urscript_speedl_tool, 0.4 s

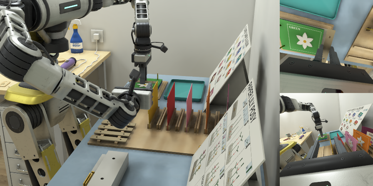R -5 401 1081, 23 0 97, 97 0 -23, 49. L 7 514 1462, 0 100 0, -23 0 -97, 21. Base. Camera 585, -1 36 93, 100 1 0

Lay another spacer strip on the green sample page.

speedl(in_tool([0.000, 0.000, 0.000, 0.00, 0.00, 0.00]), a=5) # right
rq_move(142) # right
speedl(in_tool([-0.015, -0.230, -0.001, 0.00, 0.00, 0.00]), a=5) # left
rq_move(254) # left
set_base([0.000, 0.000, 0.000])
